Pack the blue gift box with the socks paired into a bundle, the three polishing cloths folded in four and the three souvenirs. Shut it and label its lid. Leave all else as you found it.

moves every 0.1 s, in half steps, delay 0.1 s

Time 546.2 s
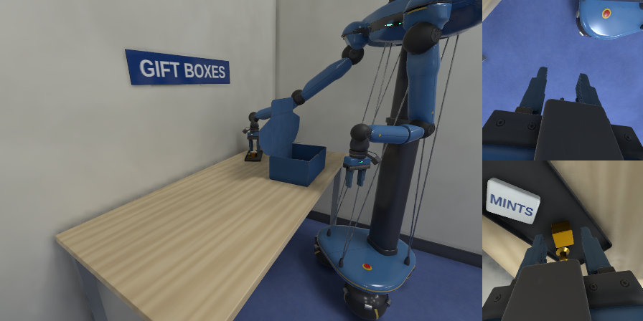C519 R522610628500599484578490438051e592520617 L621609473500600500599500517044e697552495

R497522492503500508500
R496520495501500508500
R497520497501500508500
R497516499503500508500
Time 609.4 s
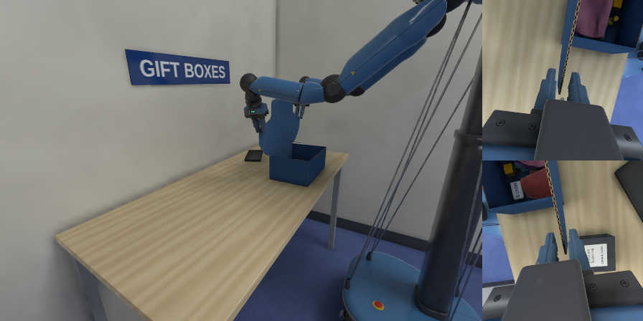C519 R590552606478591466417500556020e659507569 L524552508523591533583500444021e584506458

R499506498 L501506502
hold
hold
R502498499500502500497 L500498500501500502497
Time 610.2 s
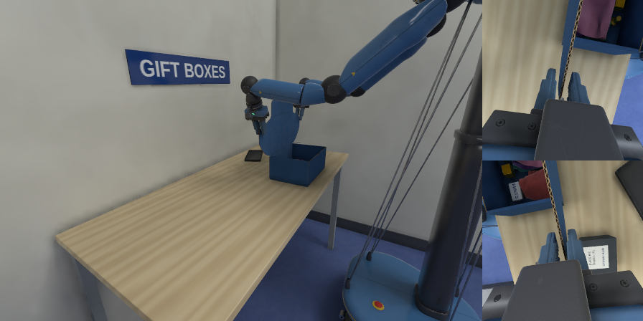C519 R590554606477591466417500556017e659508569 L524554509522591534583501444021e584507458

L502500499500500500497
R500498500500498500497
L500498500500500500497
R502500499500500500497 L500498500
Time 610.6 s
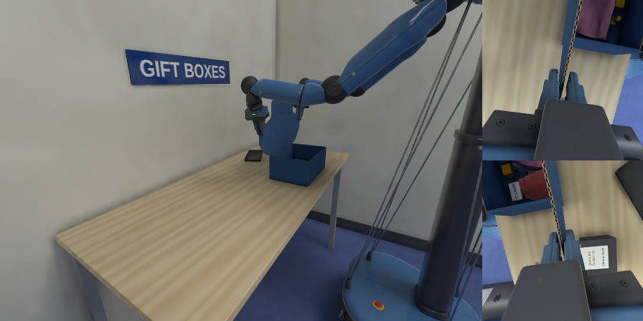C519 R590554606477591466417500556011e659508569 L524554509522591534583501444015e585507458

L500500500500500500497
R500500500500500500497
L500498500500500500497
hold
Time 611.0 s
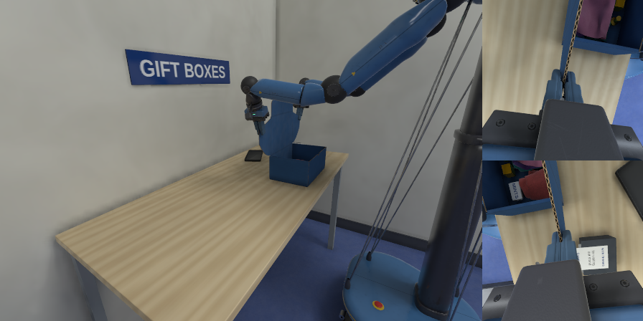C519 R590554606477591466417500556002e659508569 L524554509522591534583500444008e584507458

hold
hold
R502500499500500500507 L503500501500500500497
hold
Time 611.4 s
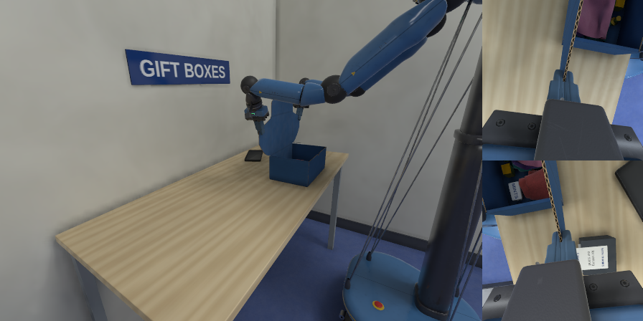C519 R590554606477591466417500556002e659508569 L524554509522591534583500444002e584507458

hold
L501500502500500500507
hold
hold
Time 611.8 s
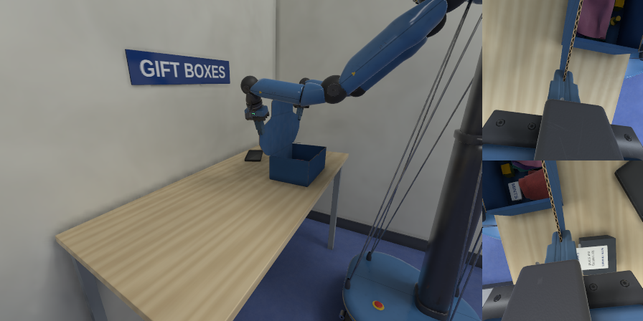C519 R590554606477591467417500556002e659508569 L524554508523591534583500444002e584507458

hold
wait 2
R505500497500508500500 L506500498500492500500
R511500492500516500500 L511500495500484500500
R515500487500522500500 L517500493500478500500
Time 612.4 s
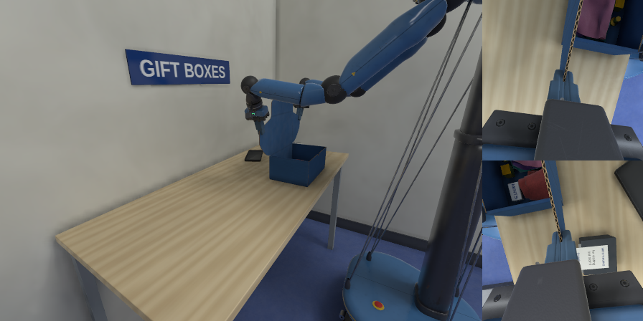C519 R590554606476591467419500558002e660509568 L524554508522591534584500446002e585508457

R517500483498526501500 L522500490500474500500
R518500480497528499500 L525500490500470500500
R518500480497530499500 L526500492502468499500
R515500480497532499500 L525500495502468499500
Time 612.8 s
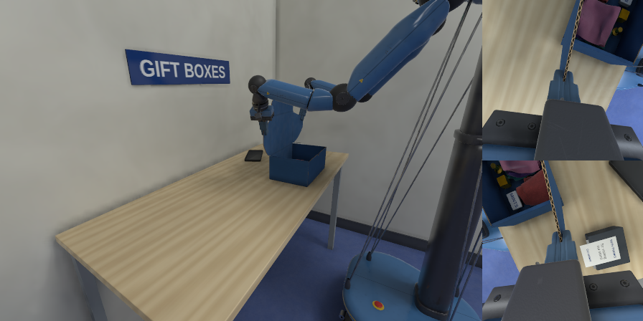C519 R594554603470591472431499573002e666516562 L528554506515591538593500463002e592515454

R514500478499532498500 L525500495500468500500
R513500476500532500500 L527500496500468500500
R512500475500532500500 L528500498500468500500
R510500476499532498500 L526500499500468500500
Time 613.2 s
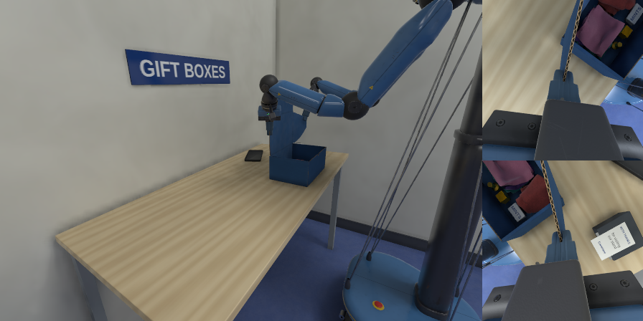C519 R597554598464591480451499587002e672523555 L534554505505591540599501486002e602522451

R509500474497532499500 L526500502500468500500
R508500473500532500500 L527500503500468500500
R506500474500530500500 L527500503500468500500
R505500475498530501500 L526500506500470500500
